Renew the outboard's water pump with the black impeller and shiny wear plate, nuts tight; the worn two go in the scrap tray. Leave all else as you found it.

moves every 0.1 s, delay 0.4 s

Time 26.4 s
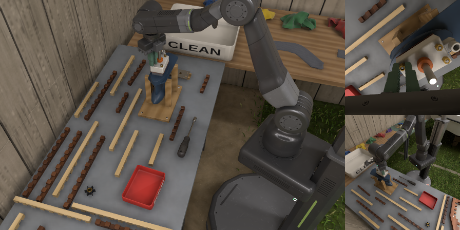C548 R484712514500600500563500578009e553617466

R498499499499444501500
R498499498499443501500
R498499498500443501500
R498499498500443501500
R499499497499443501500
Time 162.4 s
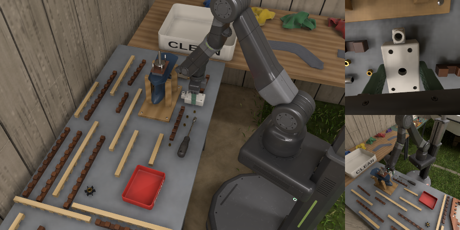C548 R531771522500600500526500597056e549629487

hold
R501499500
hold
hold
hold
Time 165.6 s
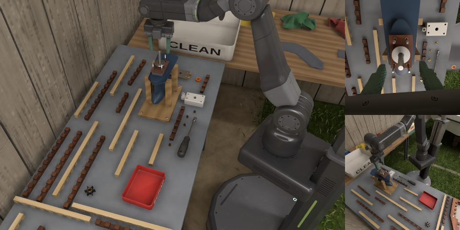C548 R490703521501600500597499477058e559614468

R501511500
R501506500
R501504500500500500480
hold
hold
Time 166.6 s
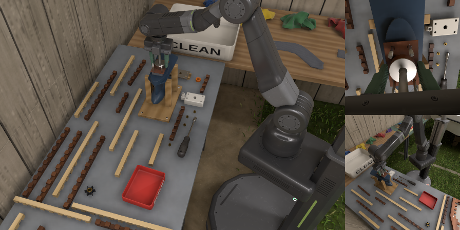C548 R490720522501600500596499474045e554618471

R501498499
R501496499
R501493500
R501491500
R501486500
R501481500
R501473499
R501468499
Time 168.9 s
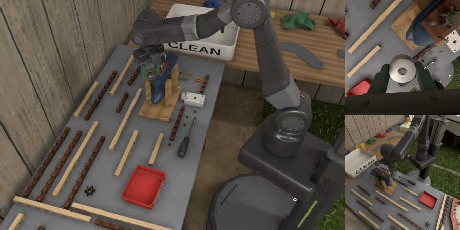C548 R481713487500600500569500572045e557612454

R497555481500469501500
R499556489500481501500
R500555495500493501500
R501549499500498500500
R502541500500499500500
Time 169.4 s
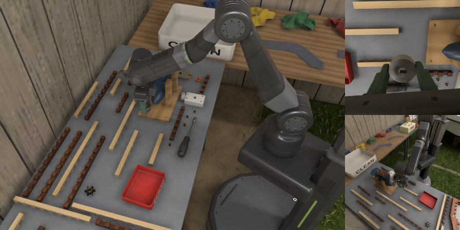C548 R477741471500600500508500600045e543621448

R501533500
R501526500
R501519500
R501513500
R501507500
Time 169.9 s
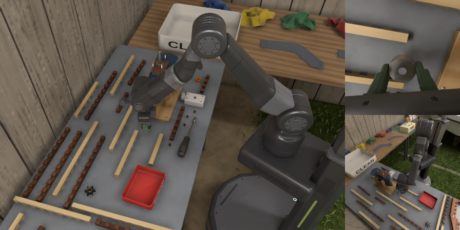C548 R476767469500600500501500600045e529635449

R501504500500500500513
hold
hold
hold
hold
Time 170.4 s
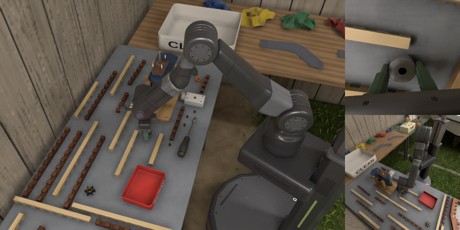C548 R476774469500600500501500600045e525639449

hold
hold
hold
R502499501
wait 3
R501496501
R501491501
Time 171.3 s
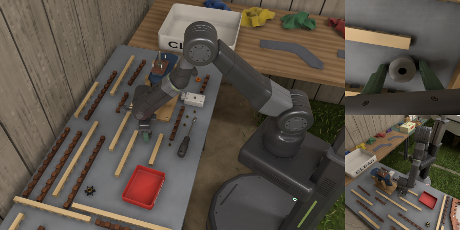C548 R477774469501600500501500600058e525639449

R501485500
R501481500500500501495
R501474500
R502466500
R501454500500501500500
R501444502500503500500
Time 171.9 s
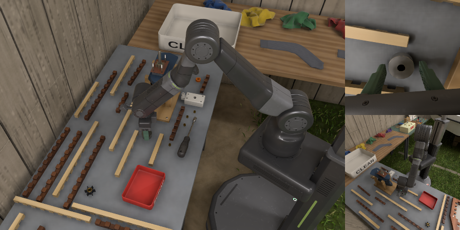C548 R476770470500600500501500600058e528635449

R503441509500508500500
R506442516500515500500
R508445525500523499500
R510449532500529499500
R511454538500531500500
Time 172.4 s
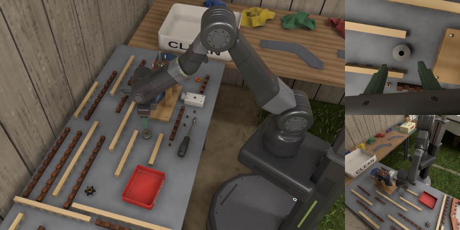C548 R477746470499600500505500600053e542622449

R512457542500531500500
R514460545500531500500
R514462546500531500500
R514463546500530500500
R513467545500529500500
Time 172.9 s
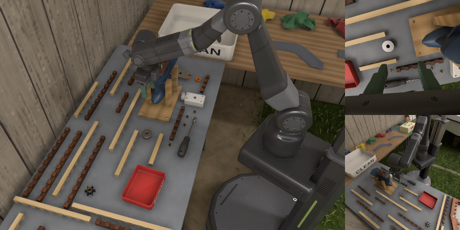C548 R481717487500600500552500585053e556613455

R512476541501525500500
R511486534501520500500
R508495522500513500500
R504501512500508500500
R502502505
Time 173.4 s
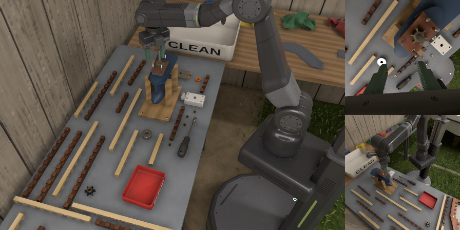C548 R488698513500600500590500543053e561612464

R501500501
hold
hold
hold
hold
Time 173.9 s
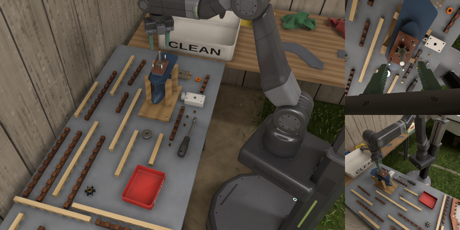C548 R490696522500600500597500526053e561613467

R500499499
hold
R501500499
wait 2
R501503500500501500500
R501509500
R501516500
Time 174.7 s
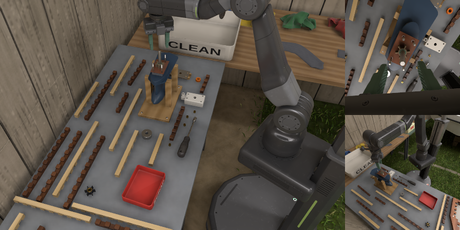C548 R490697522500600500597500526053e561613467

R501521499
R501527499
R501532499
R501529500
R501523500
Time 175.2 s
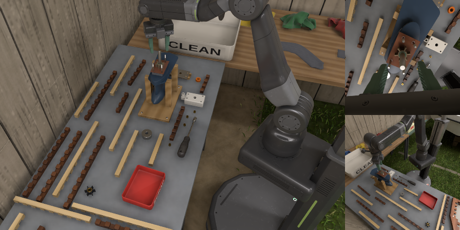C548 R490702522500600500597500525053e560613468

R502516500
R502511499
R501506500
R500504500
hold
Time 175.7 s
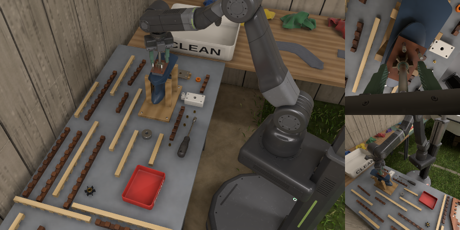C548 R490718522500600500597500525053e555617470

R501500499
R501499499500500500482
hold
hold
hold
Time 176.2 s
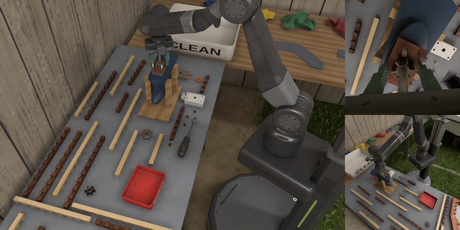C548 R490720522500600500597500525053e554618471

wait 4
R501498500
R501496500
R501493500
R501490499
R501486499
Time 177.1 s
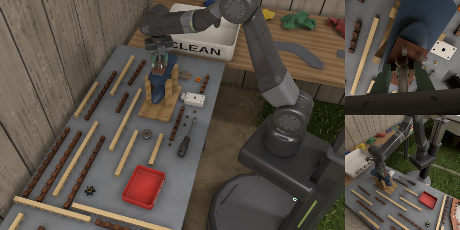C548 R490720522500600500597500525039e554618471

R501481500
R501474500
R501468500
R501465500
R501465499
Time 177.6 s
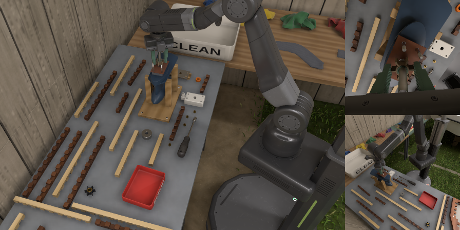C548 R490714522500600500597500525039e556616470

R501469495500502500500
R500475490500504500500
R499490478500506500500
R498506466500506500500
R497519456500507500500
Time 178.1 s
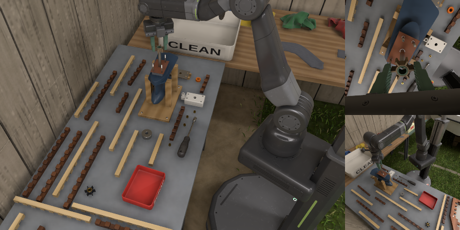C548 R490696521500600500597500524039e561612467

R496528450500508500500
R496531447500508501500
R496531446500508501500
R497532447500508500500
R497532447499507500500
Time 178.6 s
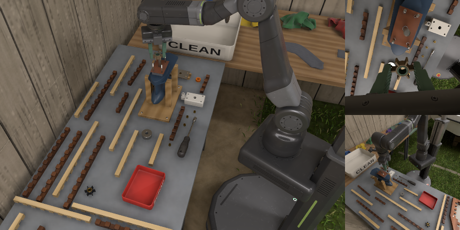C548 R488701501501600500599499511039e563609458

R496531447499507500500
R496531447500508500500
R497532447500508501500
R497531448499508501500
R496531448499508500500
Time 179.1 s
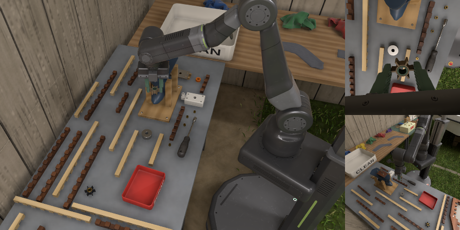C548 R486719471501600500600499496039e560610447

R496532447499508500500
R497531447500508501500
R497530449500508501500
R497529452499508500500
R497526457499507500500
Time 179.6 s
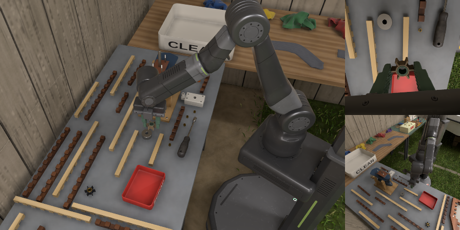C548 R484737442501600500598499481039e551616434

R498519467499505501500
R499512479500503501500
R500505490
hold
R501499501499500500500
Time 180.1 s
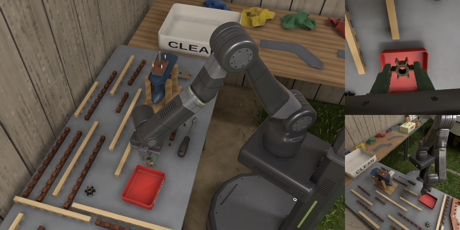C548 R482752417500600500595500468039e543624420

R501499501
hold
hold
hold
hold
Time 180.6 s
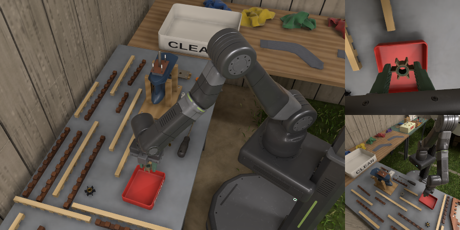C548 R482754414500600500594500466039e542625418

R501499501
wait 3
R500503501
R500508501
R500515500
R500520500
R500526500
R500529500
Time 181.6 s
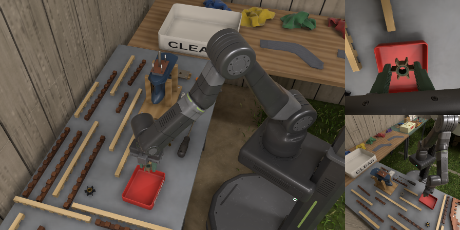C548 R482755415500600500594500466039e542625418

R501525500
R501517501
R501510501
R501506500500500501512
hold
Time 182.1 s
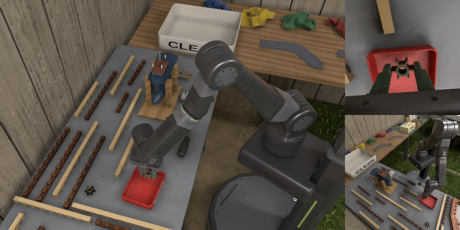C548 R481770414500600500594500466039e533634415

hold
hold
hold
hold
hold
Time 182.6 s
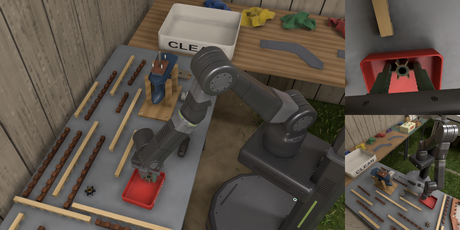C548 R481773415500600500594500466040e532636415

hold
R500497501
R500493501
R501489500
R502486500
R501481500
R501476501500500500524
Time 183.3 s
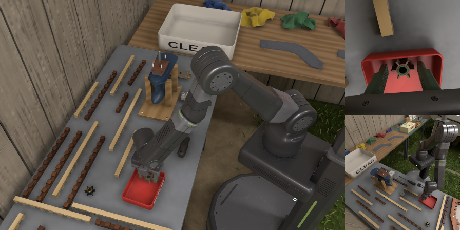C548 R481772415500600500594500466051e532636415

R501469506
R502463514
R504461530
R506462545500499500500
R507464553
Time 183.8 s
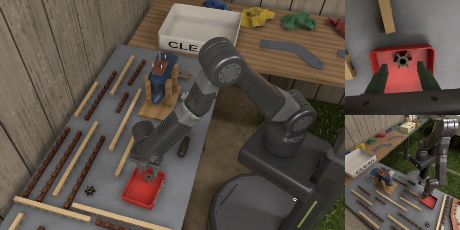C548 R481762415500600500594500466051e537631417

R507464554500499499500
R507465555
R506465555501499500500
R506464555
R507464554500499500500
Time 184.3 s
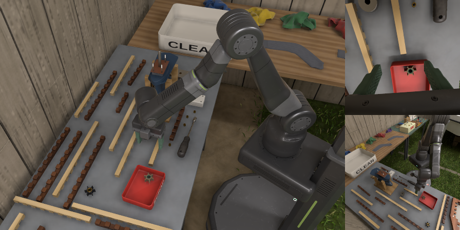C548 R484739439500600499595500468075e550616433

R507465554500498500500
R507464555
R507464555
R507464554501499500500
R507465554
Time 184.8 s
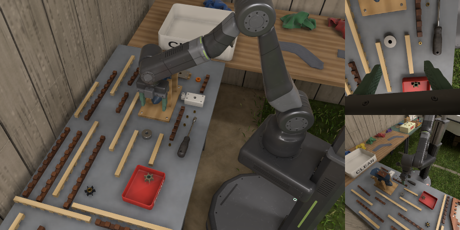C548 R487720470500600499595500470075e560610447

R507467555
R507474557500499500500
R507482558
R507493556501499500500
R506502551501499500500
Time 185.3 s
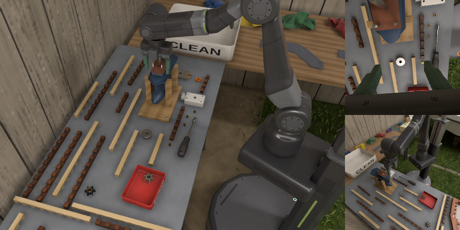C548 R490701501500600500596500471075e565609458

R505515536
R503527520
R502535507
R501537501
R501533499
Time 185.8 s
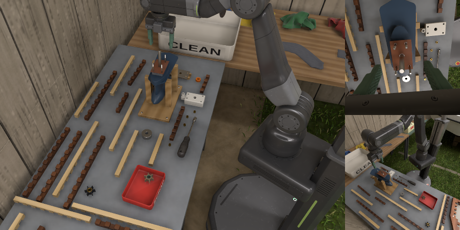C548 R492699529500600500596500473075e560614471

R501525499500499500500
R501518499
R501512499
R501508499
R500505499500500500460
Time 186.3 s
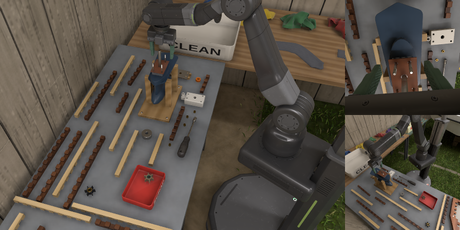C548 R493717531500600500596500474075e555619475

R500502499500500500460
R501500500500500500460
hold
hold
R501499499500500500460
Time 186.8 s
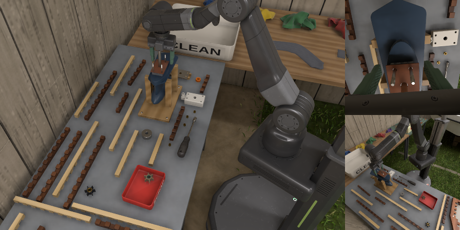C548 R492722531500600500597500474075e553620476

R501499499500500500490
R501499499500500500490
R501499500500500500490
hold
hold
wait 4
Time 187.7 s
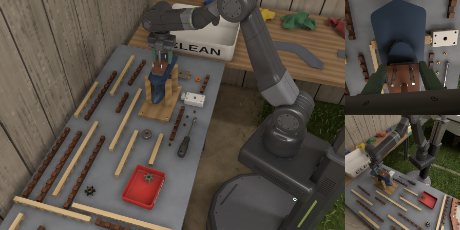C548 R493722531500600500597499474058e553620476

R501499499
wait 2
R500499499
hold
R501499499
R501497499
R501495499
R501493499
R501490499
R501486499
R501481499
R501473499
R500466500
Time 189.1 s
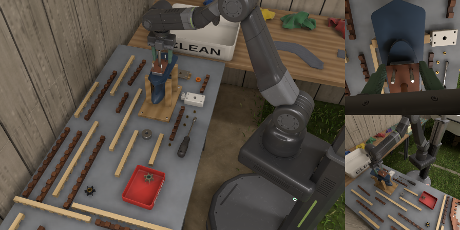C548 R493720531501600500597499474058e554619475

R500464500
R501464498
R500467492500495500500
R497472483500489500500
R494485468500486500500
